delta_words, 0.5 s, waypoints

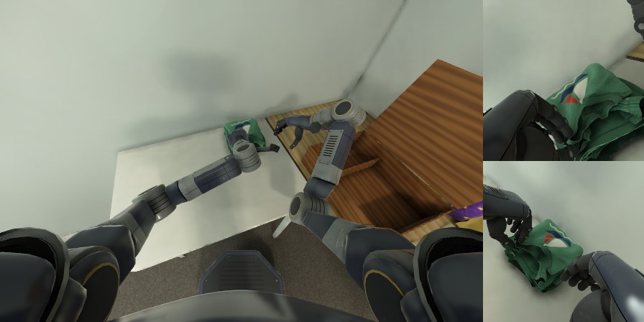R 172 475 451, -24 97 -2, -62 -14 77, 69, tips 14 5 124, 21 89 126, 4 89 125, -12 90 122, -28 91 108. L -3 528 463, -7 93 36, 18 36 -91, 9, tips 15 -35 124, 21 -59 125, 4 -59 125, -12 -58 121, -28 -60 109. Base. Head 0 54. Camera 1420, 0 81 58, 100 0 0

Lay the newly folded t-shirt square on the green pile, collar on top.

R right 0 open 1t500500501i500500500m500501500r500500500l500500500 L right 1 up 1 near 5 tipnear 9 tipright 2 open 20t500509500i500491500m500492500r500491500l500489500 B500500500 E499500
